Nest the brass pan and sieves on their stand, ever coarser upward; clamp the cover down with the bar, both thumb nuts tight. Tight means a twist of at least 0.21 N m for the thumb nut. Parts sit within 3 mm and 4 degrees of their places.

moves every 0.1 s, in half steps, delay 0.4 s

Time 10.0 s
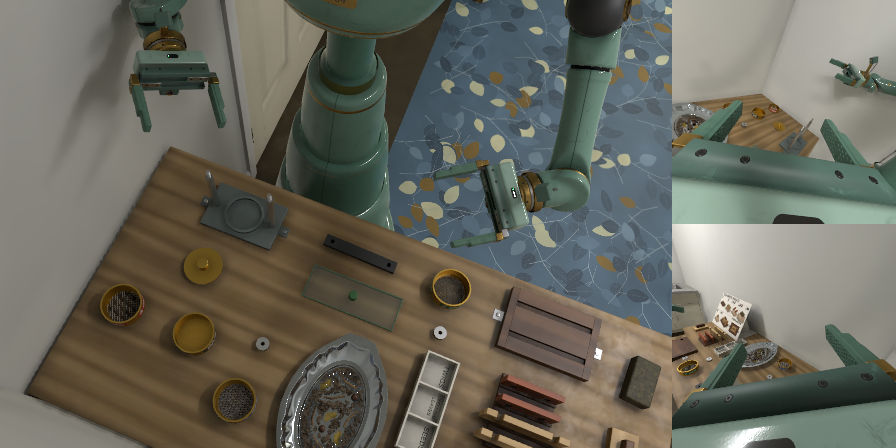C567 R450711378530507405411466469110e462685493 L558733355403508479478481596110e611681421

hold
R506502500500498498500 L500498494500502498500
R516508497502496496500 L499498484502506494500
R534518493506490492500 L498496464503512486500
R554530492507484488500 L497492442507520476500
R568542499509480486500 L499488424511524468500
R577554513511478487500 L500484414514524459500
R569554529508478496500 L504480412516520451500
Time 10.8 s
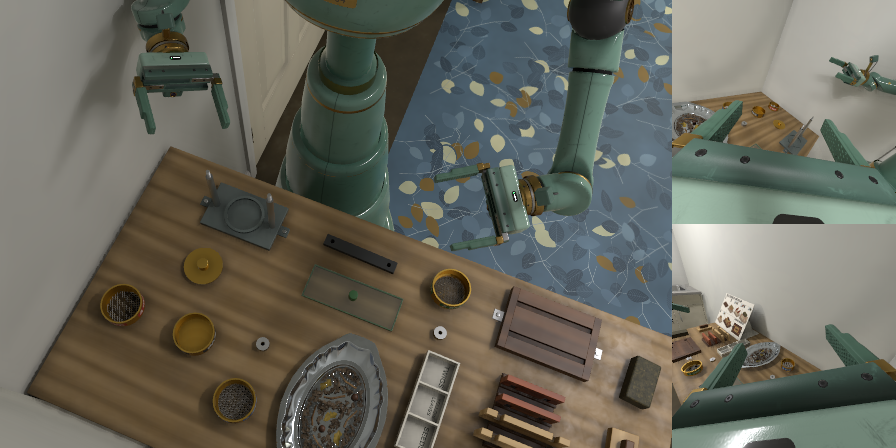C567 R452713378533507406411468467110e462685493 L557733353402511482480481596110e612680419

R552548546504480504500 L508476416516516447500
R530534547500486508500 L511474421514512445500
R512520538496492508500 L515470423512506445500
R503510522498496506500 L519468427512500445500
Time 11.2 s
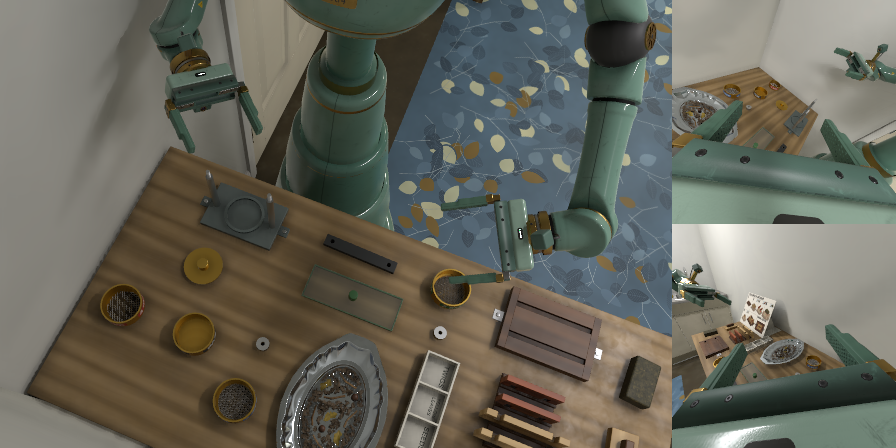C567 R467722379547510412415478452110e461686490 L557730337407536500491476597110e613675402

L523466431510496444500
R500500500 L525462435506492444500
L529458437502488444500
L531456441498486444500
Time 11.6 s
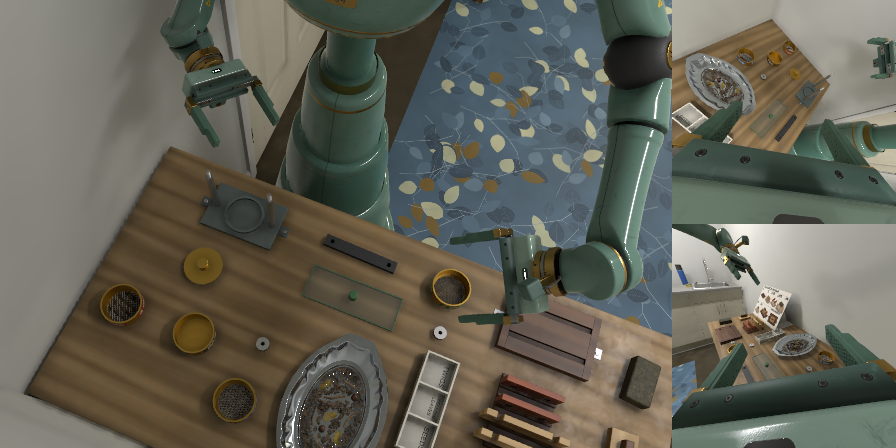C567 R472729387553511416420474446110e461685492 L560725320428568511487470594110e612663382

L534452444496484446500e472456461
L534450448494482450500e473462467
L532452453490480456500
L524462465491484466500
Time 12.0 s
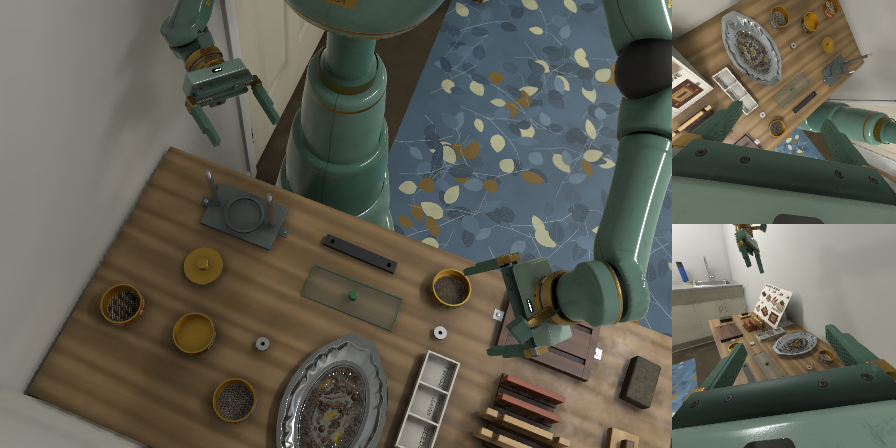C567 R472729387554512417421474445110e461685493 L566716306460591510468475592110e607651369

L515474479493490478500
L508486490497496488500
L504494498500498494500
L500498500500500498500
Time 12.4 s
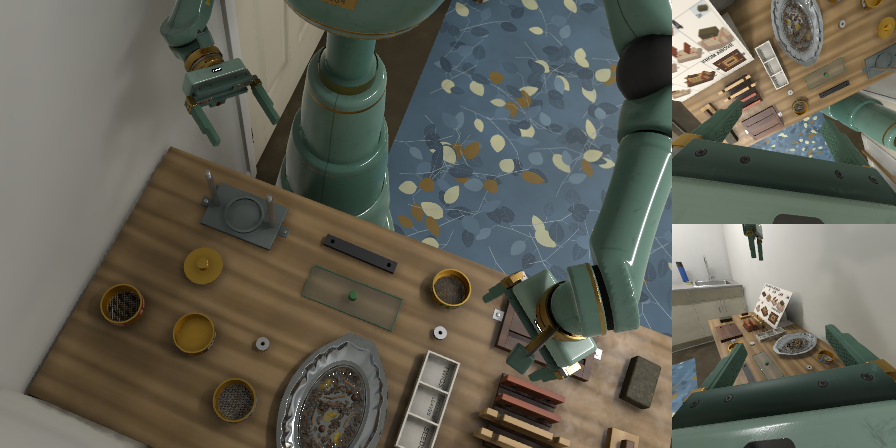C567 R472729387554512417421474445110e461685493 L574706295492600502450494587110e602643362

hold
L500500502
B500500497
B499502491
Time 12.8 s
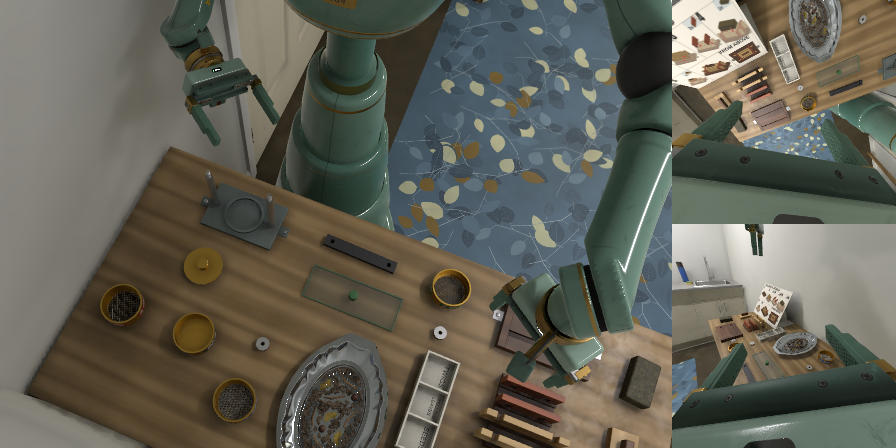C567 R472729387554512417421474445110e461685493 L575704293500600500447500585110e600640360

B497503481
B496505471
B495506462
B494508454
B492509445
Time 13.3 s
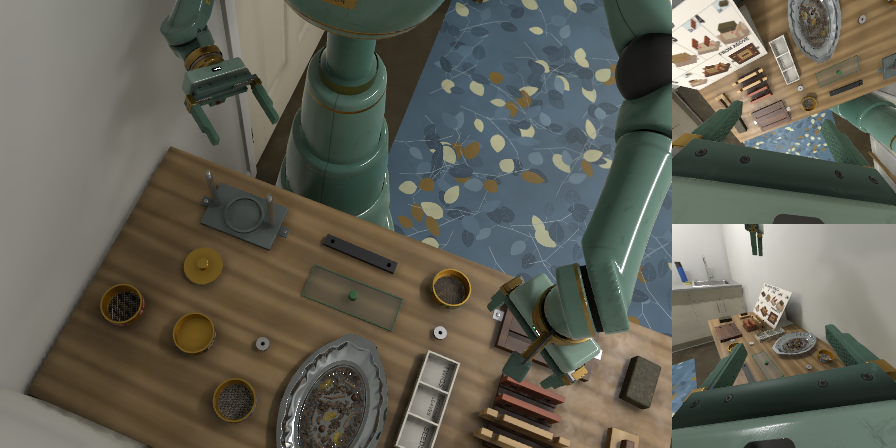C567 R472729388553512416420474446110e462685493 L574704293500600500448500586110e600640359

B492511438
B491512432
B490513427
B490513422
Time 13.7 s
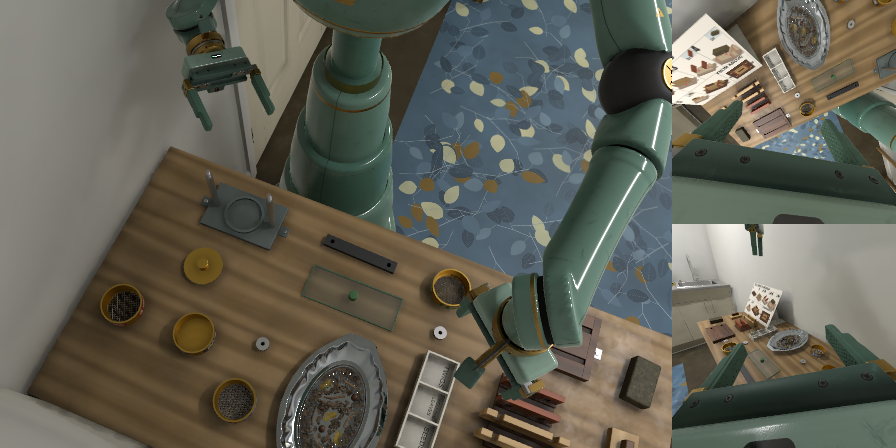C567 R468729395543512411415474455110e470685501 L560704289500600500458500591110e593640352

B490514418
B489515417
B489515417
B489514417
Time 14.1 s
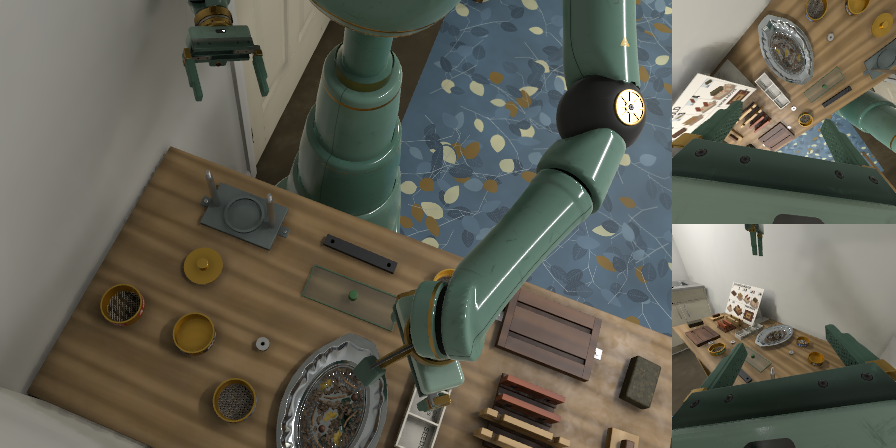C567 R464729408525512404408474472110e486685511 L533704286500600500476500597110e578640342

B490513419
B490513422
B490513426
B491512431
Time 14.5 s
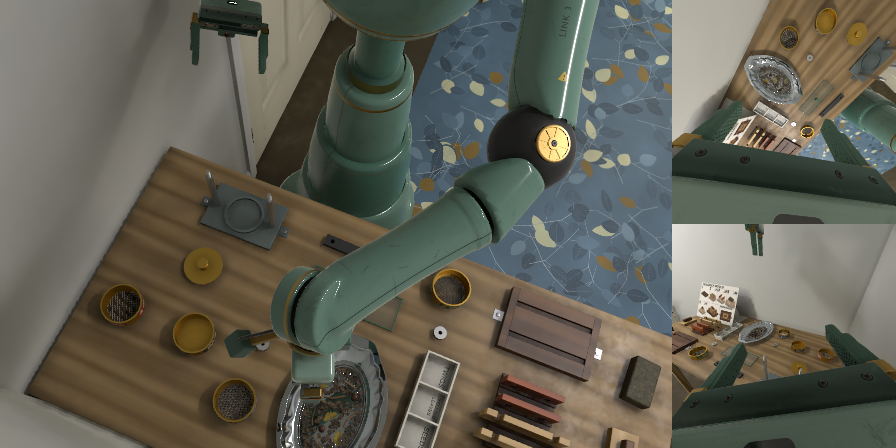C567 R462729424501512401404474496110e510685520 L499704289500600500501500600110e558640333

B492511437
B493510444
B493508451
B494507460
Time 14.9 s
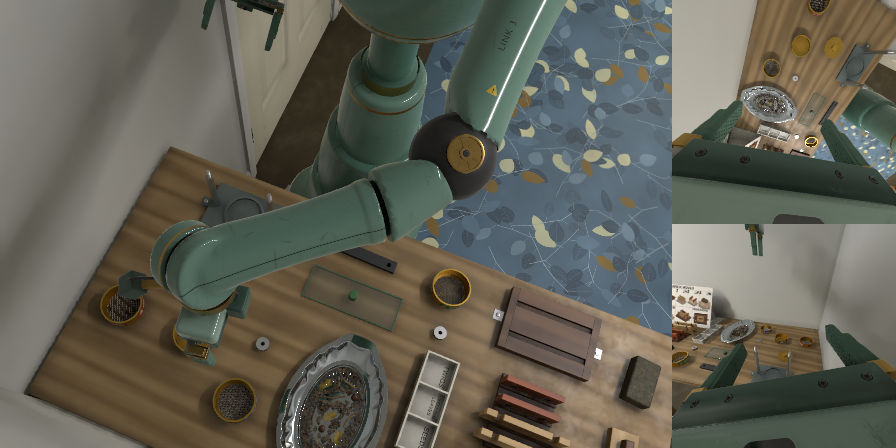C567 R464729440478512403405474518110e533685523 L469704300500600500524500597110e537640329

B496505469
B497503479
B498502489
hold
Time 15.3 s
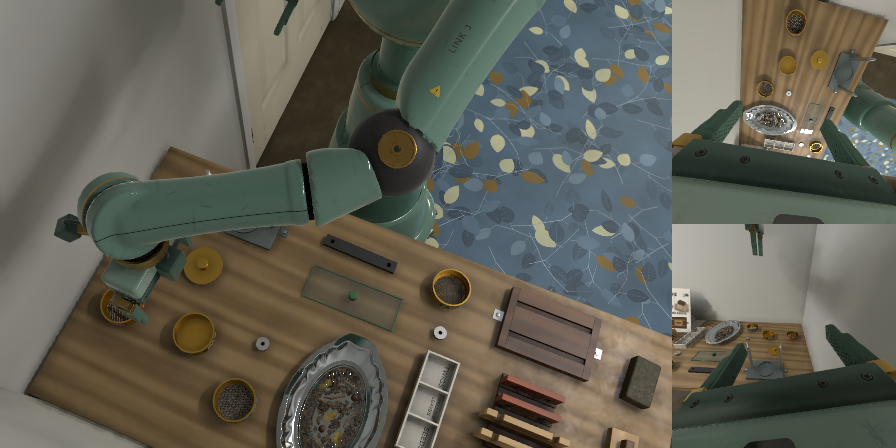C567 R468729451462512408410474534110e550685521 L450704313500600500540500592110e521640330

hold
hold
hold
hold
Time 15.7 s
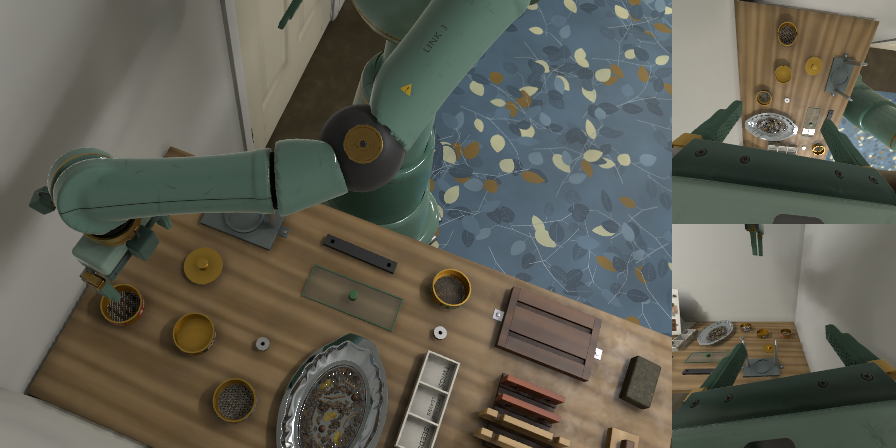C567 R470729456456512411412474540110e556685519 L442704319500600500546500589110e514640330

hold
R502502500 L504502502
R502510500e490512506 L504508502e490504506
R502516500e490520510 L504516502e490508504
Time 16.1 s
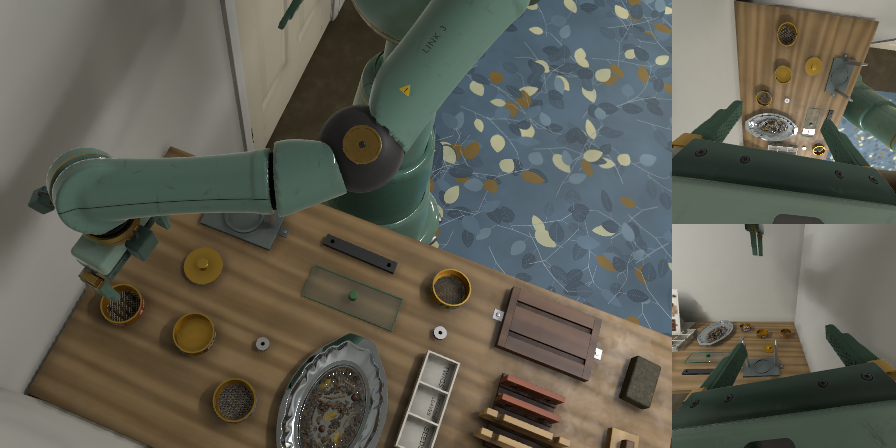C567 R470729456456512411412474540110e556685519 L442704319500600500546500589110e514640330

R502522502e491526512 L504522502e490516502
R502528502e490530510 L504526502e488522505
R504536502e490538508 L504534502e488530505
R504542502e490544506 L504540502e488534505
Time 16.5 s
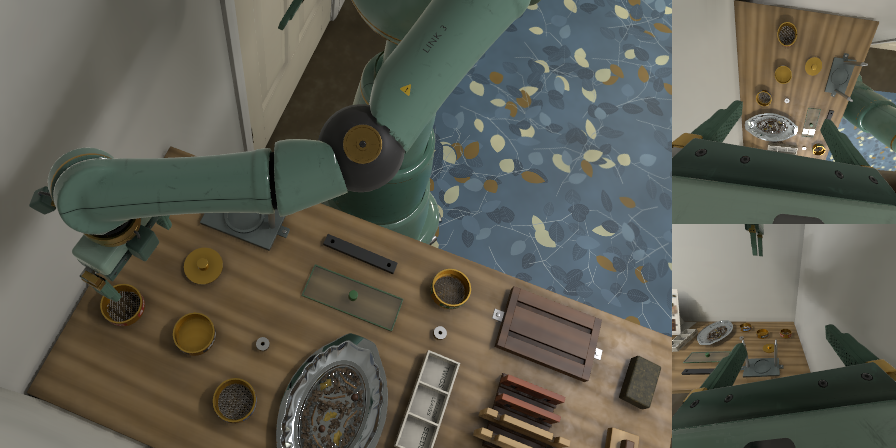C567 R470730455456512411412474540110e556685520 L442705319500600500546500589110e514640330

R502546502e490546504 L504546500e488538507
R502552500e486546501 L502550502e488542509
R502550500e488546501 L504548502e488542509
R502544502e490544502 L504544502e490540506
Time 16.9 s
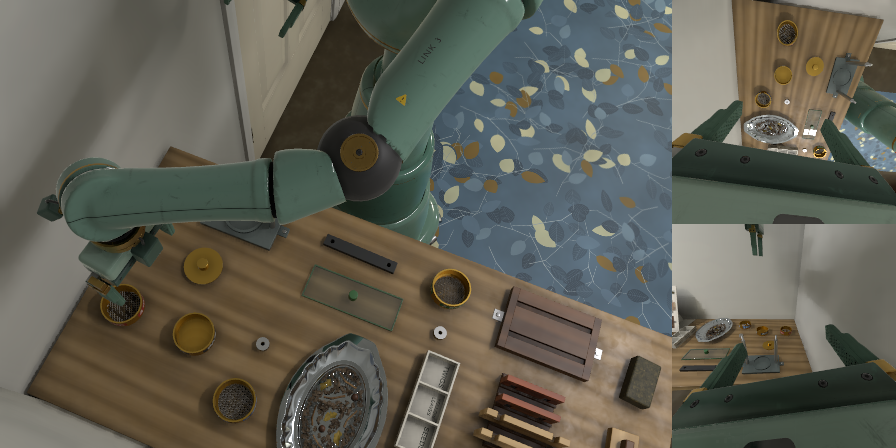C567 R470736456456512411412474540110e555691522 L442711319500600500546500589110e514645330

R502540502e492544504 L504540502e490538506
R502540500e492544504 L504540502e490538506
R502542500e492544504 L504540502e490540506
R502542500e492544502 L502540502e490540506
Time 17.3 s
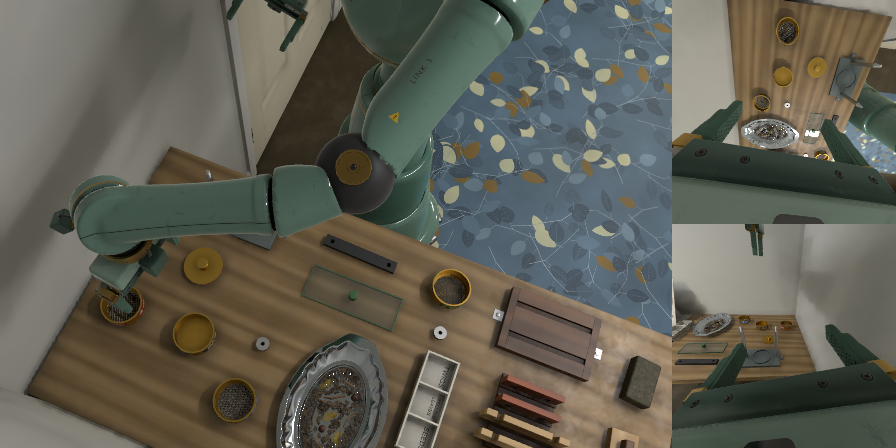C567 R470747456456512411412474540110e554701522 L442722319500600500546500589110e514654330

R502544502e492544502 L504542502e490540506
R502542502e492544502 L504540500e490538504
R502542500e492544502 L504542500e490540506
R502540500e492544502 L504542502e490540506
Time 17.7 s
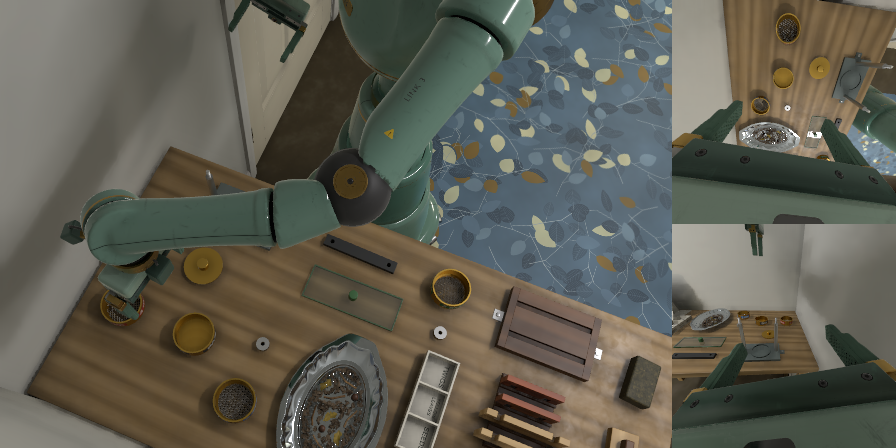C567 R470755456456512411412474540110e554709523 L442730319500600500546500589110e514662329

R502540502e494542502 L504540502e490540504
R502540502e494542502 L504538502e490540504
R502540500e494542502 L504538502e490540504
R502544500e492544500 L504542502e490542504
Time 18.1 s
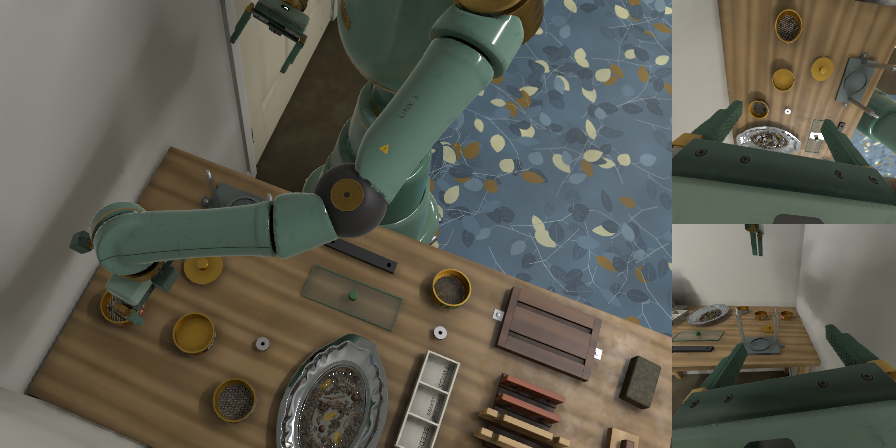C567 R470765456456512411412474540110e553718524 L442740319500600500546500589110e514670329

R502544500e492544500 L502542500e490542504
R502542502e494544502 L502542500e490542504
R502542502e494544502 L502542502e490542504
R504544502e494544502 L504542502e490542502
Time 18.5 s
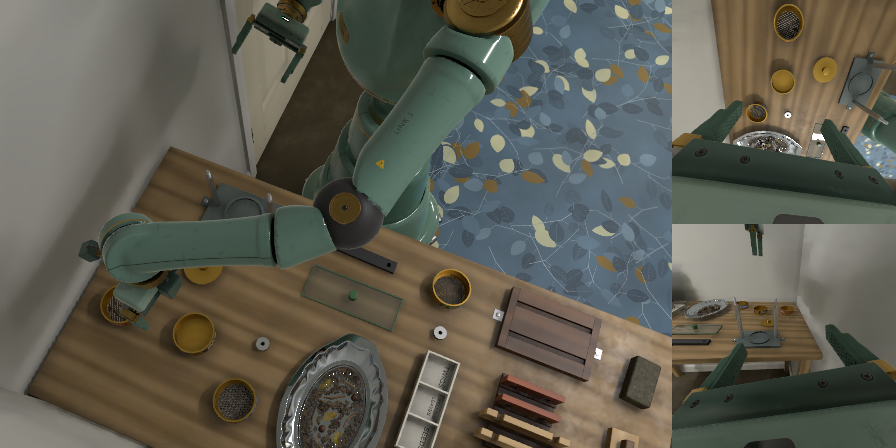C567 R470773456456512411412474540110e553727525 L442748319500600500546500589110e514679328

R502542500e494544502 L504540502e492542502
R502542500e492544502 L504544502e490544502
R502542500e492542502 L504542502e490542502
R502540500e494542500 L504540502e490540502
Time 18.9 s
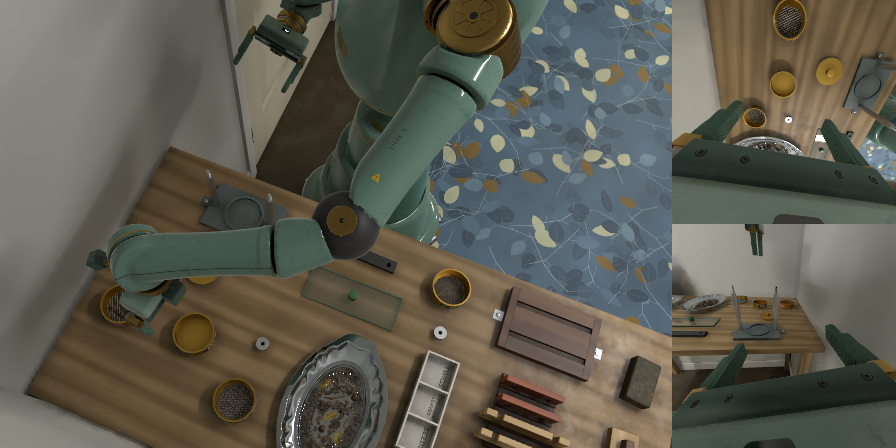C567 R470783456456512411412474540110e553736525 L442758319500600500546500589110e514687328

R502542500e494542500 L502540500500500500500e490542502
R502544502e492544500 L502544500e490544502
R502542502e494542502 L502540502e492542500
R502540500e494542502 L504540502e492540498
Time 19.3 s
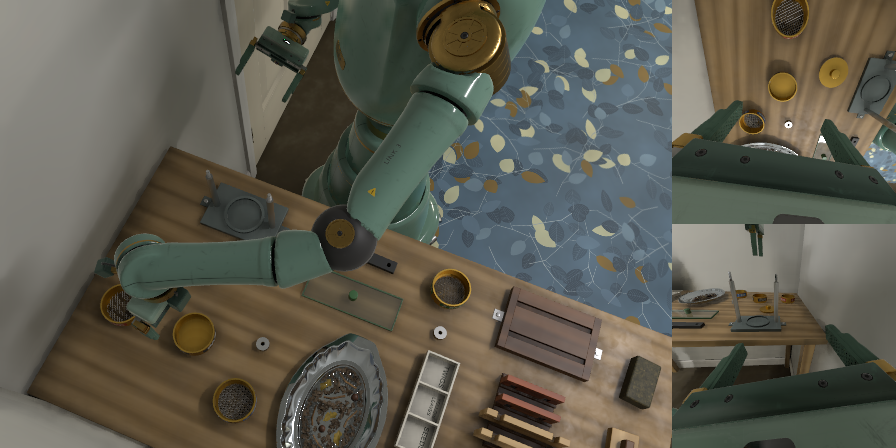C567 R471792456456512411412474540110e552745525 L442767319500600500546500589110e514696327

R502544500e492542500 L504544502e492542500
R502544502e492542500 L504544502e492544500
R502540502e494540502 L502540502e492542498
R502540500e494542502 L502538500e492542498
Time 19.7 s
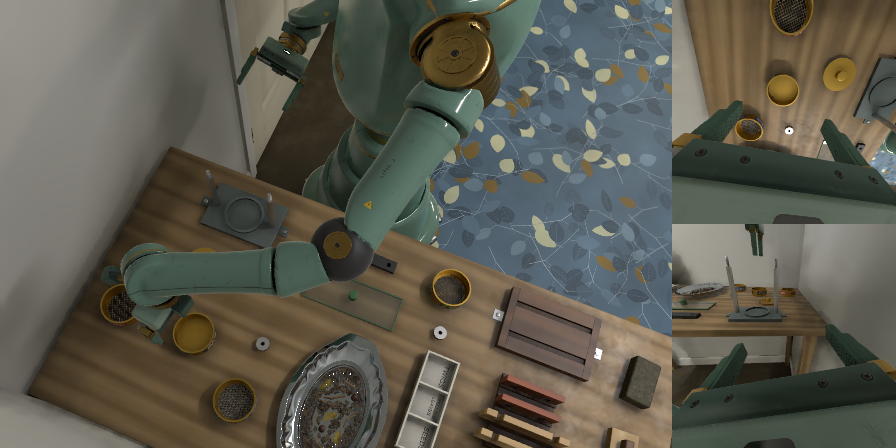C567 R470801456456512411412474540110e552753526 L442776319500600500546500589110e514705325

R502544500e492542500 L504542500e492542498
R502542500e492542500 L504540502e492540498
R502540500e494540502 L502538502e492540496
R502540502e494542502 L502540502e492542496
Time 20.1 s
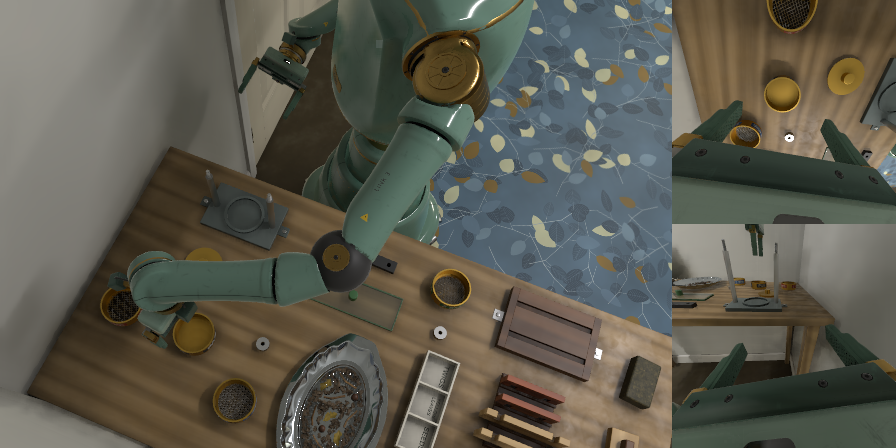C567 R471810456456512411412474540110e552762526 L442785319500600500546500589110e514714324

R502540502e494542502 L504540500e492542496
R500536500e494540504 L502536502e494540494
R500528500e494536506 L502528502e494536494
R502522500e494528506 L502522502e494526496
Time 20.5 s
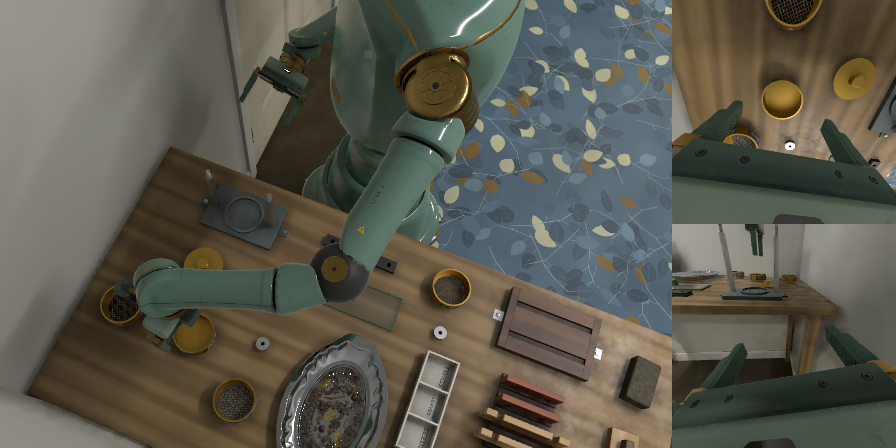C567 R471819456456512411412474540110e551770526 L442794319500600500546500589110e514722322

R502516500e494518502 L502514500e492516500
R502510500e494510500 L502508500
L504502500
hold
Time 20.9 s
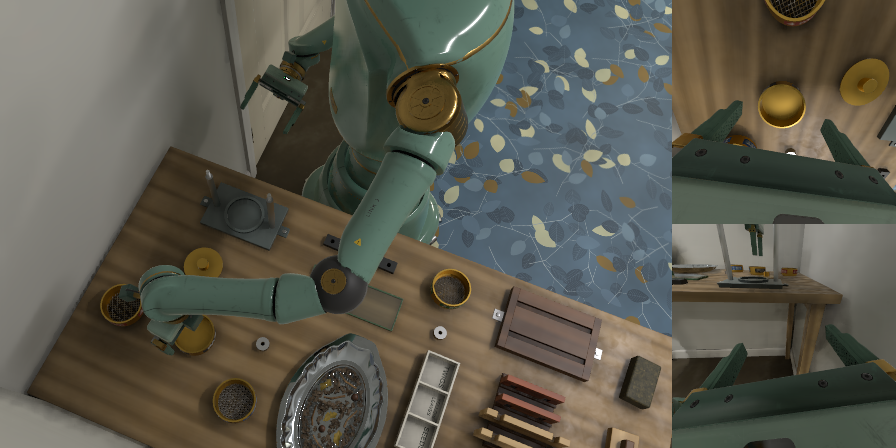C567 R470826456456513411412474540110e551778527 L442802319500600500546500589110e514730320

hold
hold
L504508502
L506516500
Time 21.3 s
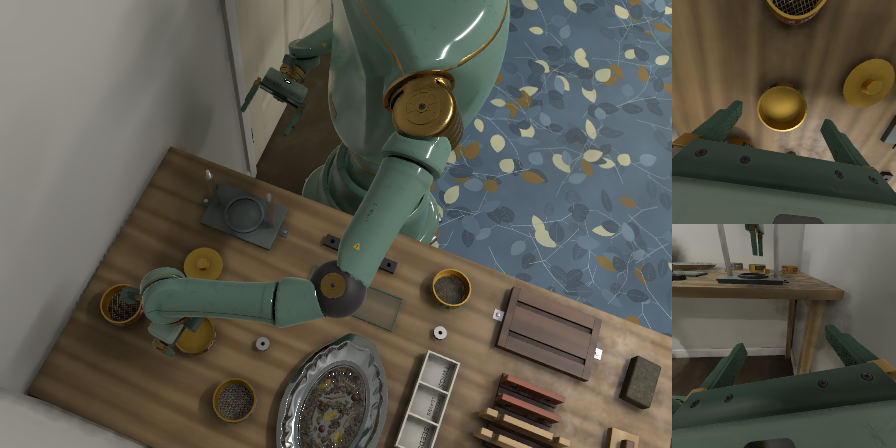C567 R470828456456512411412474540110e551781528 L442803319500600500546500589110e514732319

L508532498
L510546496
L510552496
L508548498
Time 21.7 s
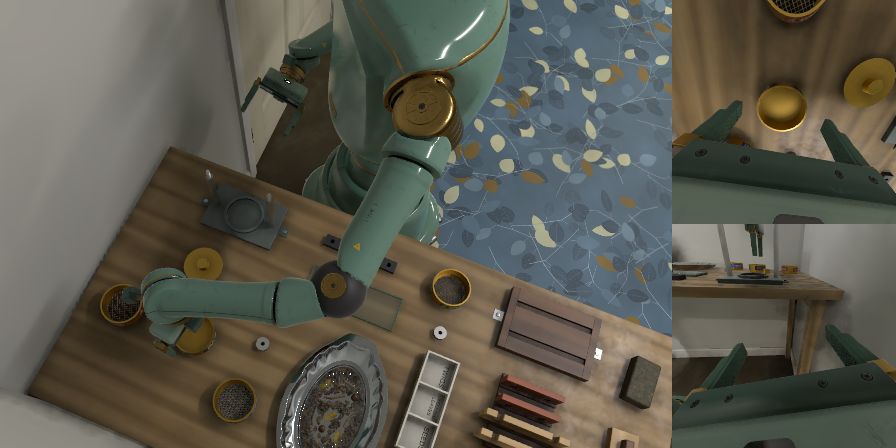C567 R470828456456512411412474540110e551780528 L443804319500600500546500589110e514732319

L506536500500498502500
R502500502 L504522500
L502510500
hold
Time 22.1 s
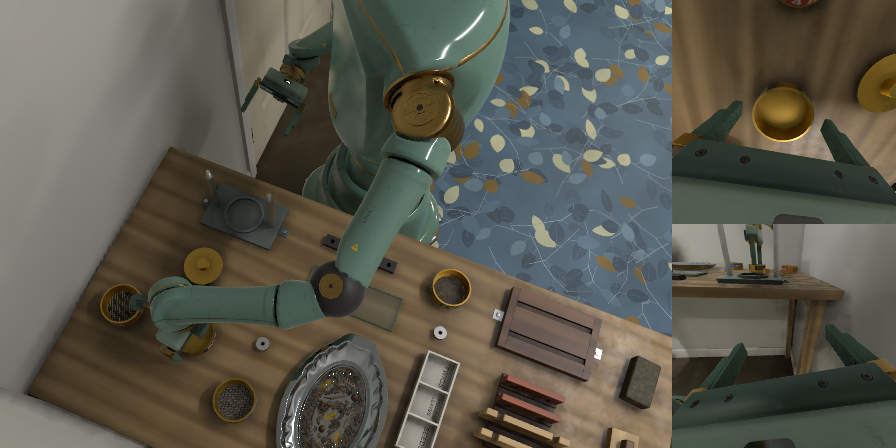C567 R470829456456512411412474540110e551781528 L444814318501600500546500589110e514736321

hold
L502498502500500500460
L502498502500500500460
L502500502500500500460
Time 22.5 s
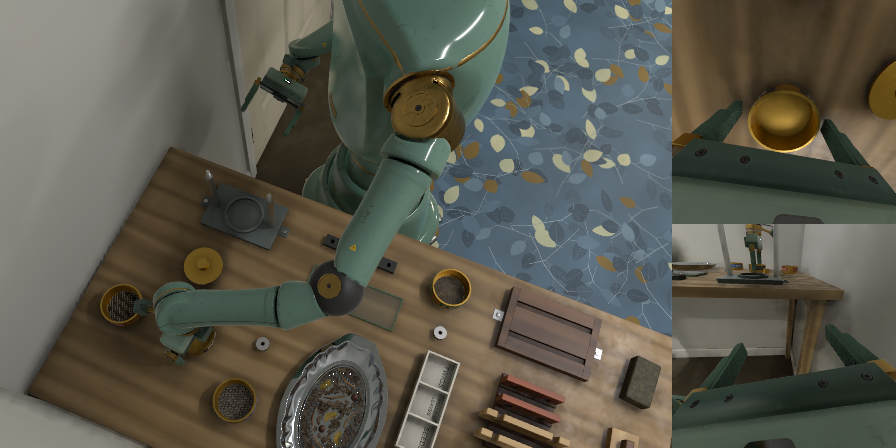C567 R471828456456512411412474540110e551780528 L445818317500600500545500589110e514739322

L502500502500500500490
L502500502500500500490
L502500500500500500490
hold
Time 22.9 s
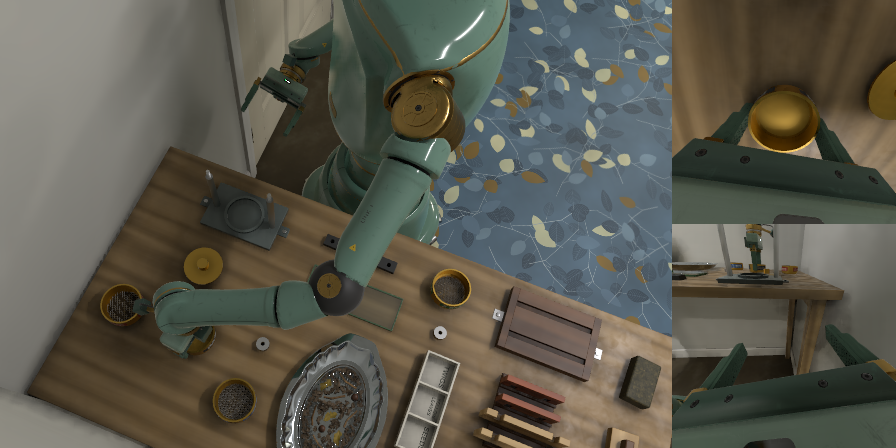C567 R471829456456512411412474540110e551780528 L444818317500600500545500589082e513739322

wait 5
L504500502
hold
L504500502
hold
hold
L504490502
L504474506
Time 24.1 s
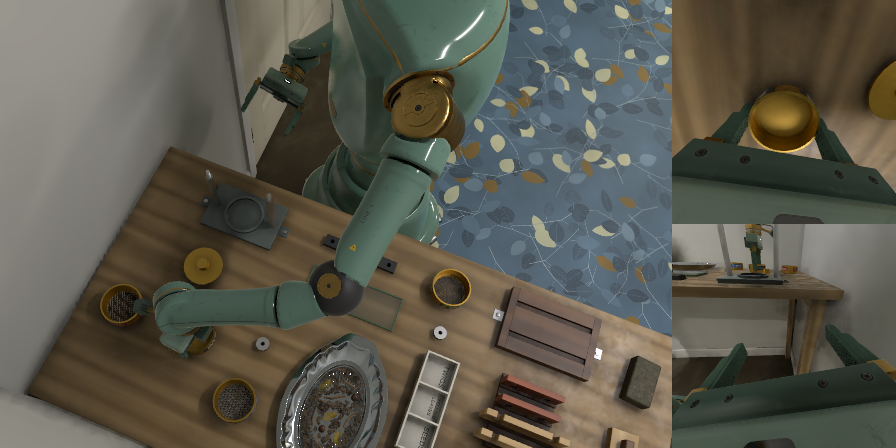C567 R470829456456512411412474540110e551780528 L445818317500600500545500589082e514739322

L507450514500496500500
L511432526500492500500
L518424549500484500500
L525430575500476500500
L532446593500470498500
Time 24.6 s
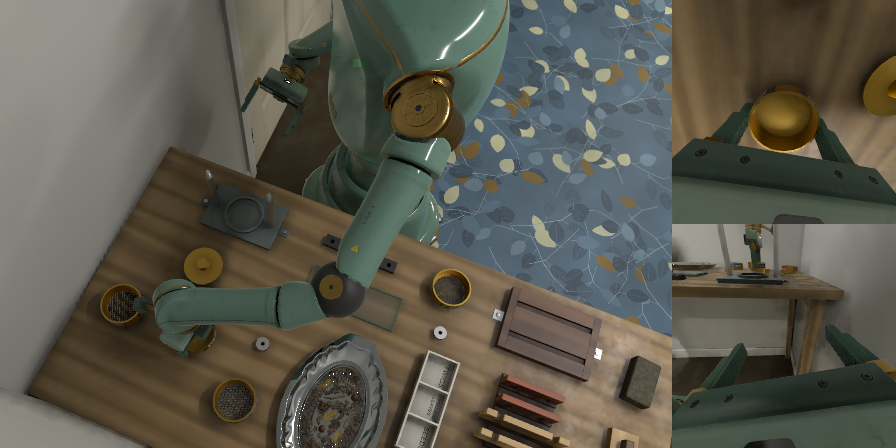C567 R470829456456512411412474540110e551781528 L445815318500600500545500589082e514738321

L532458601502466498500
L535468605502466500500
L535472607502466500500
L537474608500464498500
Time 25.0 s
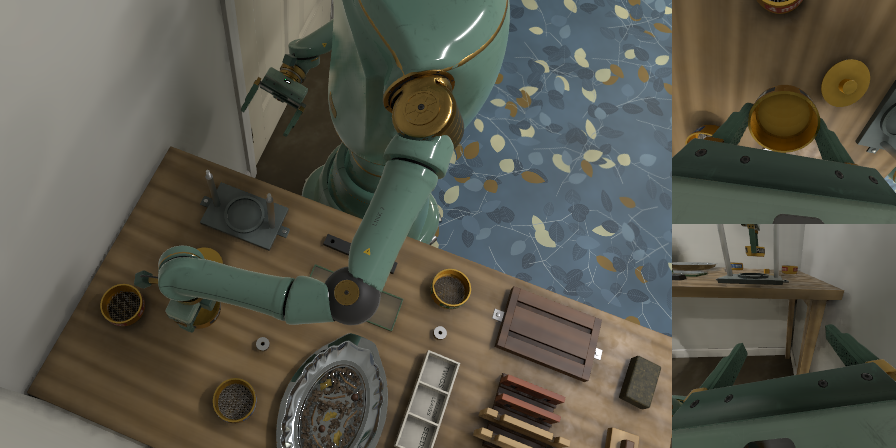C567 R471829456456512411412474540110e551780528 L449800330499600499532501595082e519732317

L535476609500464498500
L535484609502464500500
L535496609502464500500
L535520603500466500500
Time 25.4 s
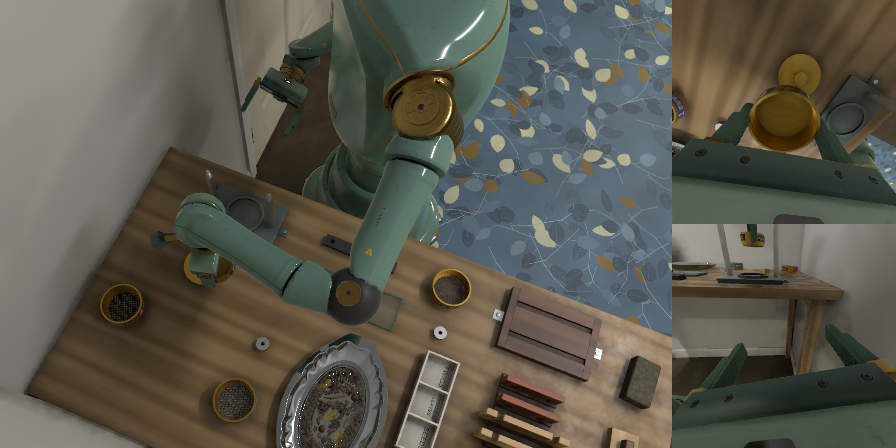C567 R471829456456512411412474540110e551781528 L455794352499600499508501600082e519731316

L530544591500472498500
L521562565502480500500e480544535
L514568537502488500500e491536524
L509556516e501526514
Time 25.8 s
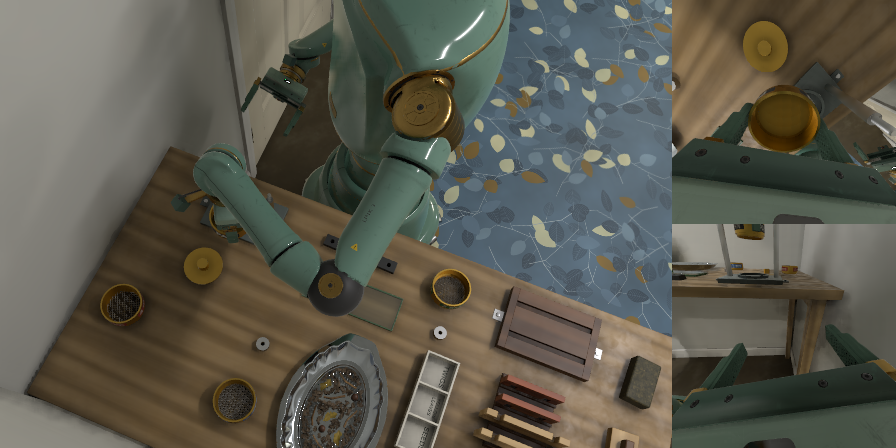C567 R471829456456512411412474540110e551780528 L462792375499600499481500598082e513735321

L504536504
L502516500
hold
hold
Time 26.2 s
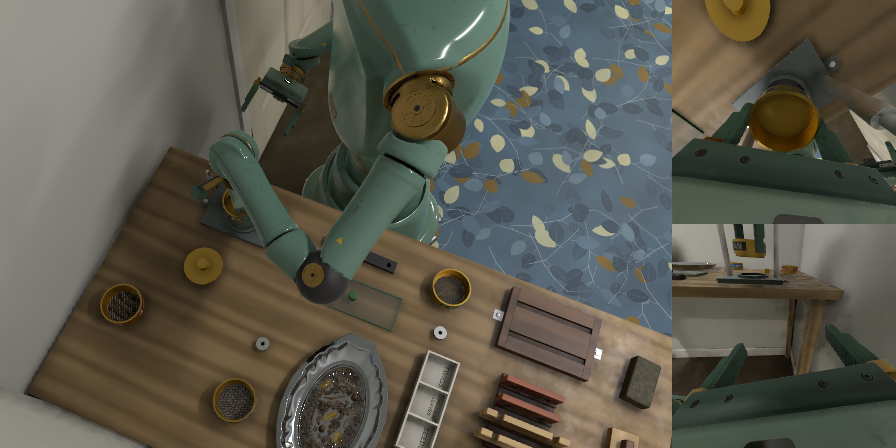C567 R470829456456512411412474540110e551780528 L466805386501600500468501595082e508744328

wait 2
L500502498
L496506496
L496516496
L500522500
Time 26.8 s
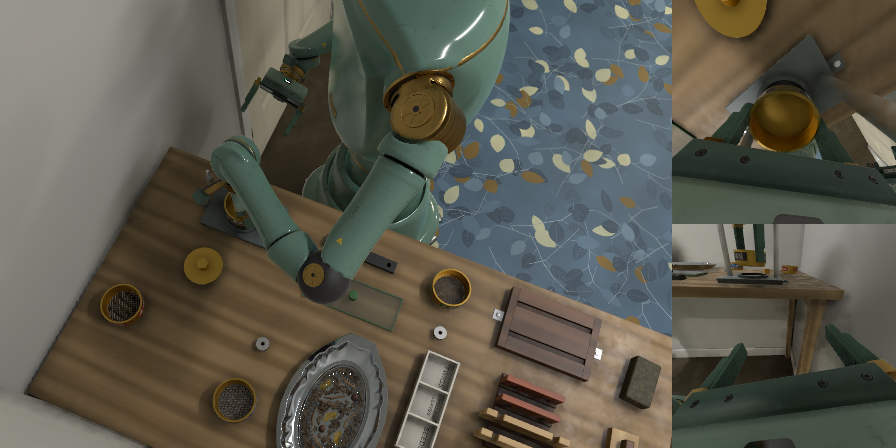C567 R470829456456512411412474540110e551780528 L466808387500600500468500595082e509747329

L502522502
L502516500
L502512500
L502510500e496498502
